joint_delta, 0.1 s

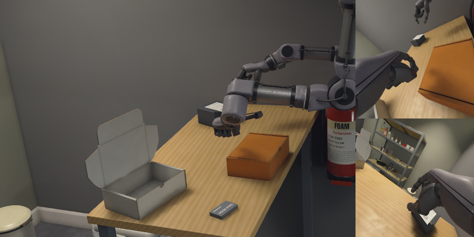R joints -22 2 117 21 -33 -12, 429 -228 1039, 44 21 -88, 89 5 46, 17, tips 15 25 124, 22 68 126, 5 44 75, -11 40 66, -27 38 60. L joints 1 4 97 50 -79 -63, 430 150 971, 3 -22 -97, -44 87 -21, 0, tips 32 -78 94, 26 -110 121, 5 -40 64, -11 -38 59, -27 -36 54. Torso joints 689. Base. Camera 173 1775 1665, 24 -91 -34, -97 -22 -11

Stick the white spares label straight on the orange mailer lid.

R490467485346553638501t500499500i500500500m500500500r500500500l500500500 L500500500499500500500t500500501i500500500m500500500r500500500l500500500
